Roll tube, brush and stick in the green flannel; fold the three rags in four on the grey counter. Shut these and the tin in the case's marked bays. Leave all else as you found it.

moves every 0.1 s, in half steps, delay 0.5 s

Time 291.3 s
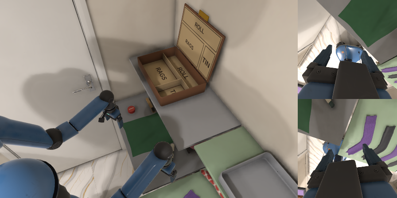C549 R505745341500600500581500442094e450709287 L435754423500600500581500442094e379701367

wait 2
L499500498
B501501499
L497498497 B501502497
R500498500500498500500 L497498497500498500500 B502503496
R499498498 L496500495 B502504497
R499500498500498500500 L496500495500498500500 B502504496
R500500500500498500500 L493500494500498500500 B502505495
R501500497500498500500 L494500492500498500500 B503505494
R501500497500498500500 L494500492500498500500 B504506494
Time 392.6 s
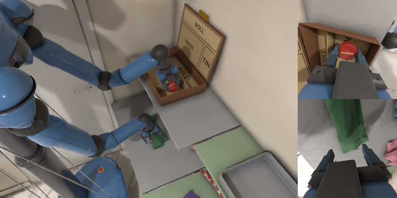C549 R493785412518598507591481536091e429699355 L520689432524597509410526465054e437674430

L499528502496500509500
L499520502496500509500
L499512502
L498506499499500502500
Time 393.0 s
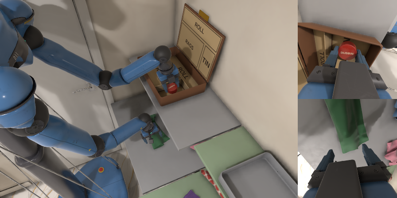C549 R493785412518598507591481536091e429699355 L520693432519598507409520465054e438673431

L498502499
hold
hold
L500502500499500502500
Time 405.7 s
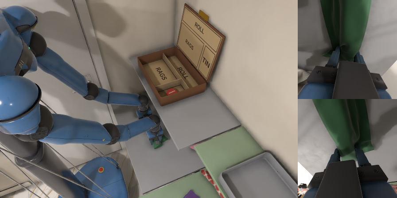C549 R495799414502600500593499536048e445697368 L478799453500600500407501464046e408703441

R500498500500500500495
R500498500500500500495 L500500500500500500495
R498500499500500500495
R500500500500500500495 L498500499500500500495
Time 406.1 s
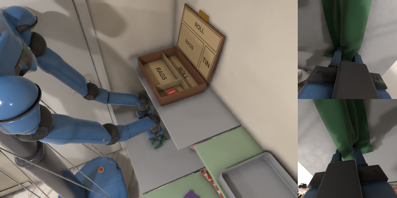C549 R495799414502600500593499536038e445697368 L478799453501600500407501464036e408703441

R500500500500500500495
hold
hold
R500500500501502498495
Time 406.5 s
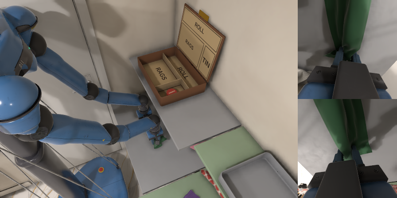C549 R495799414502600500593499536028e445697368 L478799453501600500407501464028e408703441

hold
R502500501500500500505
hold
hold
R500500500500502500492 L500500500500502500492
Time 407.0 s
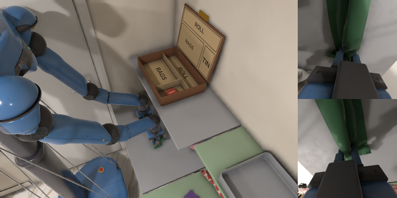C549 R495799414501600500593499536025e445697368 L478799453501600500407501463027e408703441

R500500500
hold
hold
hold
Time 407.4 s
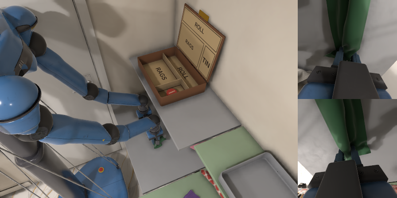C549 R495799414501600500593499537025e445697368 L478799453501600500407501463027e408703441

hold
hold
R502494501503504497500 L496494499500502500500
R502486501504504495500 L496486499501502498500
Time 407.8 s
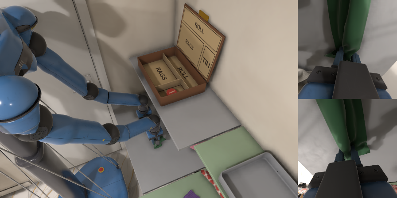C549 R495798414501600500593499537024e445697368 L478799453501600501407501463026e408703441

R500480500504504495500 L493480497501502496500
R496474500503504493500 L491474496502504494500
R494472500504504491500 L487474495502504494500
R493472497504504489500 L487476495503502493500
R491474496506502490500 L485476494504502491500
R487476495506502490500 L483478493504502491500
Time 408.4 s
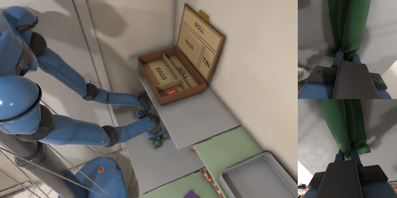C549 R495797414502600501593497536024e443699366 L478797453502600501407502463026e406704441

R487480495504502491500 L482482491503502493500
R487482495503502493500 L484484492502502494500
R490486498502504494500 L487488495501502496500
R494490500502504494500 L491492496501502496500
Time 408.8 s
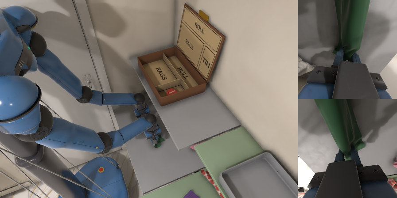C549 R494792413508600503593491536024e435704360 L477792453508600503407508464026e397707439

R497494501 L494496498
R500496500503502499500
R502498501
hold
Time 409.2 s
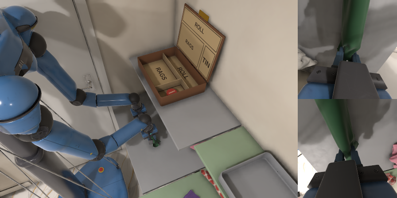C549 R490788412515599506592484536024e428708354 L473788451514599505408515464026e388710437

hold
hold
R501486503e500490500 L498490499e502490501
R501472503e500474500 L499474497e502474501
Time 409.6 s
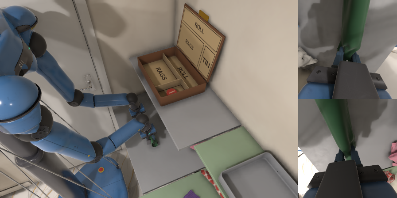C549 R489787412517598506592482535024e426708352 L472787451516598506408517464026e386710437

R504462501e502464501 L499464497e502464501
R502464501e502464501 L496466499e502466501
R502478501e500478500 L496480499e502478501
hold
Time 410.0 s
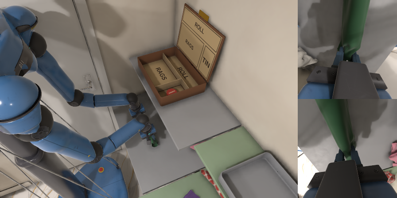C549 R489787411516598506592482535024e426708352 L472787451516598506408517464026e386710437

hold
hold
L498498499
hold
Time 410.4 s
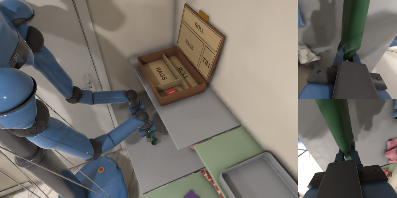C549 R489779412516598507592482536024e426702352 L472779451516598506408517464026e386704437

R496488499501502496500 L493492497
R487474495502502494500 L484478492503502497500
R476460491504504491500 L476462489505502493500
R466446487505504487500 L467446485504502489500
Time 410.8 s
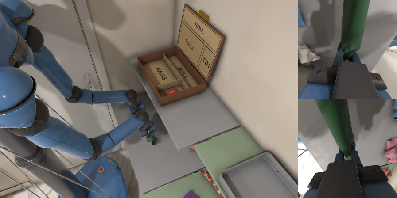C549 R489779412516598507592482536024e426701352 L472779451516598506408517464026e386703437

R463436484507502488500 L466438483505502487500
R467432485507502488500 L468434483505502487500
R476432489506502485500 L478434485505502487500
R486432492506502485500 L487434489504502489500
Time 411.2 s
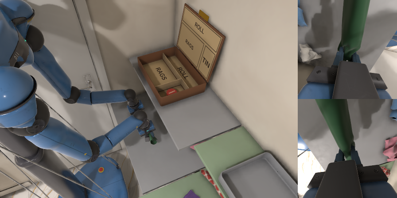C549 R487776411519598507591480536024e423702350 L470776450518598507409520465026e383703436

R493430495506502485500 L492430493504502489500
R498426495506502485500 L496428494505502487500
R498424495508502486500 L496428494505502487500
R496422494508502486500 L497426492507502488500
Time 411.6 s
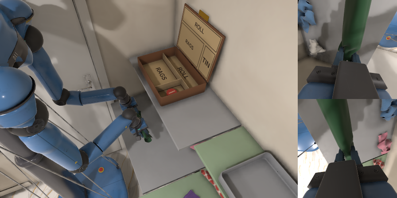C549 R480763407528595511589470534024e413704340 L464763447528595511411530466026e369705434

R498422493506502485500 L497424492507502488500
R500420494506502485500 L498422493506502485500
R501420496506502485500 L500422496506502485500
R503422499506502485500 L501424496505502487500
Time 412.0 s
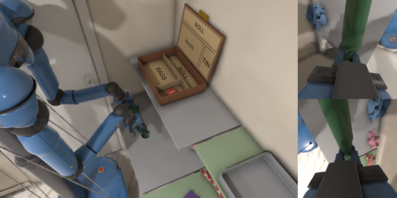C549 R478747406538591514585459533023e408705334 L463747446538592514415540467026e362704434

R503420499508502486500 L503424499505500487500
R504420500508502484500 L503424499507500488500
R506420500507502483500 L504424500507502488500
R509416504507502483500 L510422502506502485500
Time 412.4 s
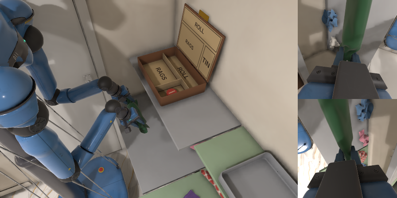C549 R477730404548586518580449531023e406704331 L462730444548586518420551470026e358704434

R515414506508502484500 L516418504506502485500
R521414508508502484500 L521418508506502485500
R524416509507502483500 L524420509506500485500
R528420511506502485500 L529424509508500486500
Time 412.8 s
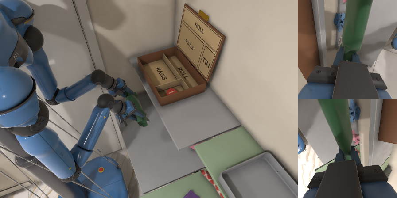C549 R478714404557579521574439528023e406704331 L463713444556580522425560472026e359704435

R532428512508500486500 L531432510507502488500
R532440510508500486500 L532442510505502487500
R535450514 L535454514
R540456520501502503500 L540462520500500504500
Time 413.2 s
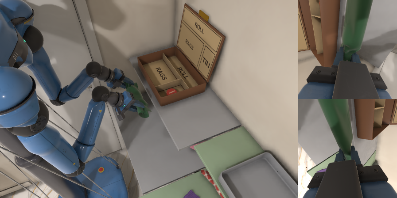C549 R481696405566571525566430525023e410704337 L466696445566571525433570475026e365704435

R549464530498502510500 L547468529498500512500
R558470538498502512500 L556472537495500513500
R563474542498500512500 L561478543495502513500
R562478544498500512500 L562482544497502514500
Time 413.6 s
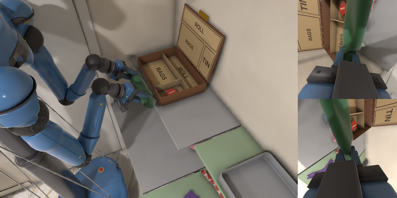C549 R488681408573563527559422523023e415704345 L473681448572563527441577478026e377704434

R561486543498502512500 L559488542497500514500
R557492541497502514500 L555496541496500516500
R553498540497500514500 L553502540494502515500
R554504543496500516500 L554506543493502517500
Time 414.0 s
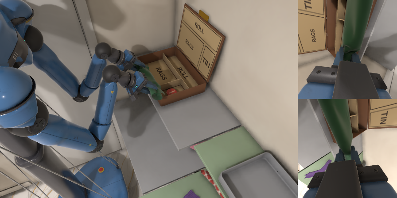C549 R499674415568569525564427525023e428698360 L484674454567569526435572475026e397700436

R555506545495502518500 L556510543495500518500
R556508543495502518500 L556514543495500518500
R555510541496500516500 L553516540493502517500
R554510538496500516500 L552514537493502517500
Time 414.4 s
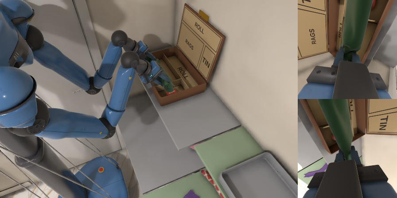C549 R513672424560577522572436527023e441689372 L498672464559577523428564473026e414692442

R551514535496502516500 L551518535493502517500
R550522532497502514500 L550528532493502517500
R549530530498502512500 L547534529497500514500
R542532525498502512500 L540536524498500512500
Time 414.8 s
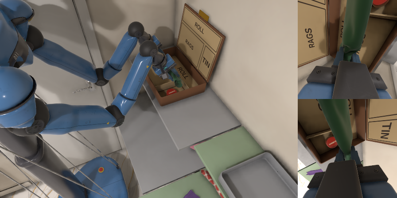C549 R525674434549585518580447530023e452679379 L510675474549585519420553470026e426683448

R533528519498500510500 L531534519496502509500
R525520514498500506500 L524526511497502507500
R512512507499502502500 L513516505
L502508501
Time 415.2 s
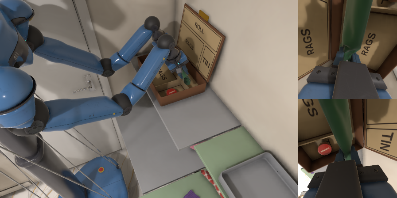C549 R537679441539591514585459532023e462666385 L522679481538591514414540468026e436672454

R498498499
L496502499499500502500
hold
L499502497
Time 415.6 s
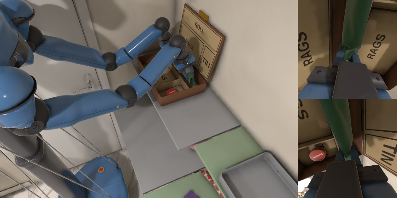C549 R544685445532594512588466534023e468656388 L529685485532594512412534467026e440665457

R502500501 L498502499
R503502503502502501500 L499504502
R502504505 L501504503
R504504506502502501500 L500504504
